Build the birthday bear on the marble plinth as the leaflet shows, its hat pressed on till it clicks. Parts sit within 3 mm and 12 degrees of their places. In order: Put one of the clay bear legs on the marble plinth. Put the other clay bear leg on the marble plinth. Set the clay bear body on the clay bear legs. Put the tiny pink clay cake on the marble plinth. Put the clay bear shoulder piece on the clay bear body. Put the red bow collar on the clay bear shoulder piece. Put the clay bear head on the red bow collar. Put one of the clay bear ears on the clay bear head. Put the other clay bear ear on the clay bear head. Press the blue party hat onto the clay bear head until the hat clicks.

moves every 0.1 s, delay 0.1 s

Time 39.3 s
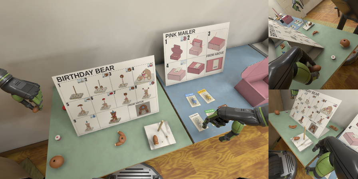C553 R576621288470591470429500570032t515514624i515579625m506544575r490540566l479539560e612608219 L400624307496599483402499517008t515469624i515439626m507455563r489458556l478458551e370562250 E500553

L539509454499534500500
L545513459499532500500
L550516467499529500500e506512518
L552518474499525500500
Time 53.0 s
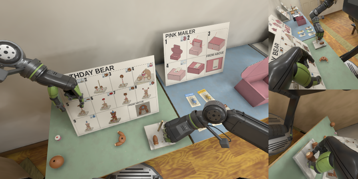C554 R541647292486596523414500449007t516532624i515564626m507544565r490542558l478541553e624593249 L447602303511591460404500473028t515483625i515423626m506457574r490460566l478460559e373564259 E500553

R500504498
R500504499
R500504499t500506498i501493498
R500504499
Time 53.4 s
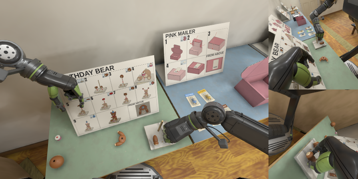C553 R541649292486596523414500449007t516532624i515564626m507544565r490542558l478541553e623594249 L447602303511591460404500473028t515483625i515423626m506457574r490460566l478460559e373564259 E500553

R500504499
R500503499
hold
hold
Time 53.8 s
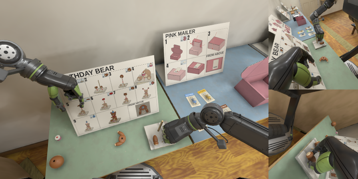C553 R541651292486596524414500449007t515532624i516564625m507544565r490542558l478541553e623594249 L447602303511591460404500473028t515483625i515423626m506457574r490460566l478460559e373564259 E500553

Rt500503499i500497499 L498505492499509501500t500509500i500492500
Rt500501500i500501500 L495511484498520503500
Rt500498500i500502500 L492518477498529504500
Rt500496500i500504500 L490522473498535504500t500502500
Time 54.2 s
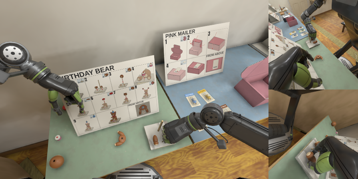C553 R541651292486596524414500449009t515531624i516565625m507544565r490542558l478541553e623594249 L444606297497590457400496498040t515491625i515415626m506457574r490460566l478460559e375567262 E500553

Rt500493500i500505500m500500502r500500502l500500501 L489526470499538505500e510510517
Rt500492500m500499505r500499505l500500503 L489527470500538505500e509508515
Rt500491500m500500506l501498505 L488528468500538506500e509512512
R501498499t500493501m500500506r500499504 L488530468500538506500e509515510
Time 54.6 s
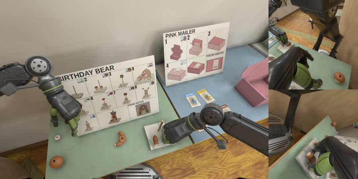C554 R541651292486596523414500449017t515524624i516570625m507543570r490541562l478540556e623594249 L438618285467588466416489553041t515492625i515415626m506457574r490460566l478460559e379571268 E500553

R502492498t500495501r500499503l501499503 L488533468502537505500
R504483496t500500501r500500502l500500502 L488535468502537504500
R506474497498502500500t500503500m500500501r500500502 L488535468503536504500
R509469502496505498500t500497500i499507500 L489533471503533503500e507511504
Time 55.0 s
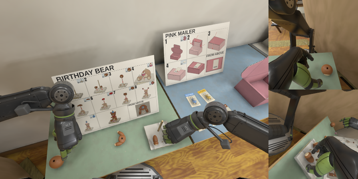C554 R543644291486596523413499450020t515521625i516570625m507543573r490541565l479539559e625591248 L432634272449586493457482589041t515492625i515415626m506457574r490460566l478460559e382579270 E500553

R516467516492510496500 L491526477502525502500e505506504
R523468529487516494500m500500501 L493518485502518501500
R529469534482520493500i500501500 L495512490501512501500
R533470532480522494500 L497507493501507501500
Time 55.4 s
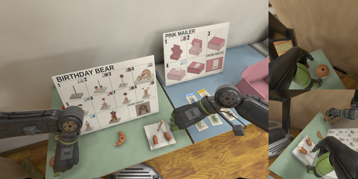C553 R552631301497600507405500470028t515517625i515577625m507543574r490541566l479539559e626586255 L429643266447584511486479597041t515492625i515415626m506457574r490460566l478460559e384582271 E500553

R540473523479523495500 L499503496501503500500
R546477512478524497500
R548481503478524499500
R545486496480521500500
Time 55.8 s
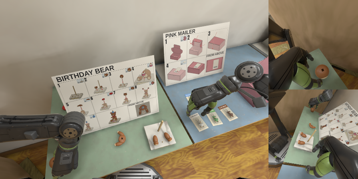C554 R568622306499598479400500501028t515517625i515577625m507543574r490541566l479539559e628580256 L428644265447584513489478597041t515492625i515415626m506457574r490460566l478460559e384582270 E500553

R535490494485516500500
R524494495490511501500
R515496496494507501500
R509498497496504500500
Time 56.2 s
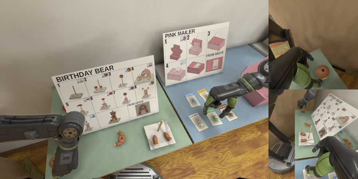C554 R582617304491591460403501524028t515517625i515577625m507543574r490541566l479539559e632572250 L428644265447584513489478597041t515492625i515415626m506457574r490460566l478460559e384582271 E500553

R504499497
R501499498
hold
hold
hold
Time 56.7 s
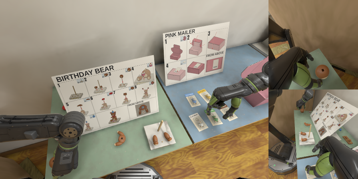C554 R584617303491591459403501525028t515517625i515577625m507543574r490541566l479539559e632572249 L428644265447584513489478597041t515492625i515415626m506457574r490460566l478460559e384582271 E500553

L499500499
R498499499 L497500499
hold
hold
hold
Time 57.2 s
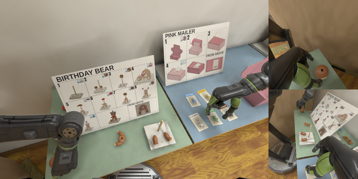C554 R583617303491591459403501525028t515517625i515577625m507543574r490541566l479539559e632572249 L428644265447584513489478597041t515492625i515415626m506457574r490460566l478460559e383582270 E500553

L495507500
L490515501
L488517502
L490515502t500498500i500502500
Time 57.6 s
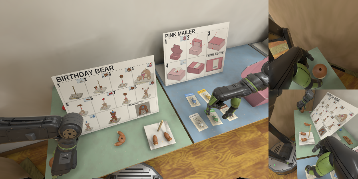C554 R583617303491591459403501525028t515517625i515577625m507543574r490541566l479539559e632572249 L425649266447584513489478597041t515492625i515415626m506457574r490460566l478460559e382582268 E500553

L491513501500500500500t500496500
L493510500t500499500
L496505500t500496500i500503500
Lt500501500i500499500
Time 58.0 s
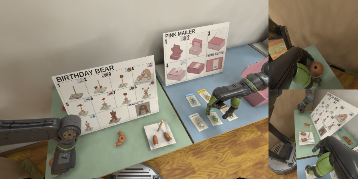C554 R583617303491591459403501525028t515517625i515577625m507543574r490541566l479539559e632572249 L422653267447584512489478597037t515489625i515417626m506457574r490460566l478460559e382583267 E500553

L499500499t500495499i500505499m500500499r500500499
Lt500496500m500499500r500499500
Lt500498500i500502500m500500501
Lt500493500i501506500m500500499r500500499l501500499
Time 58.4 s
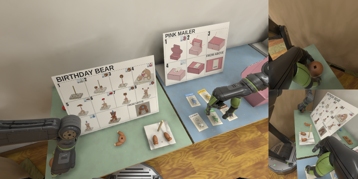C554 R583617303491591459403501525028t515517625i515577625m507543574r490541566l479539559e632572249 L422653267447584513489478597032t515485624i515421625m506456574r490459566l478460559e382583267 E500553

Lt500488499i501511499m500500497r500500497l501500497
Lt501485498i501514498m500500497
Lm500500497r500500497l500500497
L500498499t501485497i501515497m500500497r500500497
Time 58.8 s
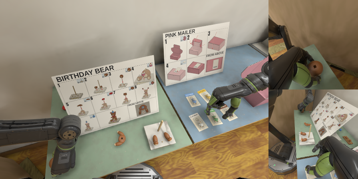C554 R583617303491591459403501525028t515517625i515577625m507543574r490541566l479539559e632572249 L422653267447584512489478597027t515482624i515424625m506456571r490460563l479460556e382582267 E500553

L500491499m500500497l500500498
L500484499m500500497r500500497l501499498
L500481499m500500497l501499498
L500482499m500500497r500499497l500499498
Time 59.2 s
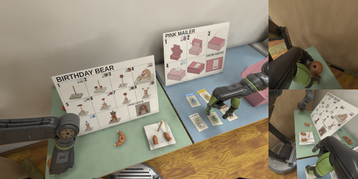C554 R583617303491591459403501525028t515517625i515577625m507543574r490541566l479539559e632572249 L422649266447584513489478597027t515482624i514424625m506456567r490460560l479460554e381581266 E500553

L499488499
L499495499m500500497l500499498
Li502515498m500499498r500499499
hold
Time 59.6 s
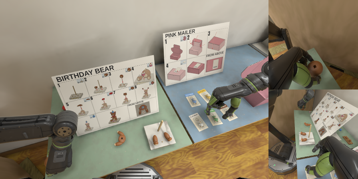C554 R583617303491591459403501525028t515517625i515577625m507543574r490541566l479539559e632572249 L422645266447584512489478597027t515482624i514424625m506456563r490459557l478458551e380579266 E500553

L501499500500498500500
L511494506500490500500t500485497m500499499r499499499
L522488514500480500500
L532483522501470500500
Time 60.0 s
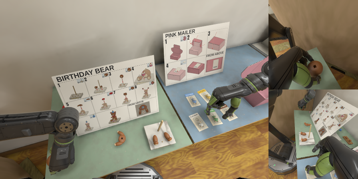C553 R583617303491591459403501525028t515517625i515577625m507543574r490541566l479539559e632572250 L427643269446584504474478594028t515482624i515424625m506455562r490458556l478458551e382580269 E500553

L538480527501463500500
L541479528500461500500
L541479527500460500500e508496515
L540480524501460500500
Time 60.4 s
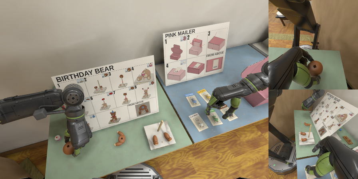C554 R583617303491591459403501525028t515517625i515577625m507543574r490541566l479539559e632572249 L444634280452584475427478565028t515482624i515424625m506454562r490458556l478458551e386580276 E500553

L540480523501460500500
L541481522501460500500
L540483521501460500500
L541484519501460499500
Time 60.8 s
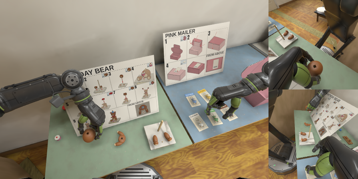C554 R583617303491591459403501525028t515517625i515577625m507543574r490541566l479539559e632572249 L460627288470584455405477521028t515482624i515424625m506454562r490458556l478458551e388579279 E500553

L541485516501460499500
L542487513501460500500
L542488511501460500500
L542489509501460500500
